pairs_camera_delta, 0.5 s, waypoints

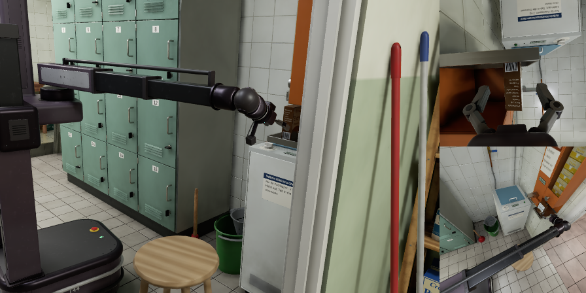R 192 -66 1164, 59 34 73, -71 -22 67, 70. Camera 1238, 5 -97 -26

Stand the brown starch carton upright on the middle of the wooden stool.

position x=+54 y=-12 z=+60 rotation rx=-0.2 ry=-0.4 rz=+0.1
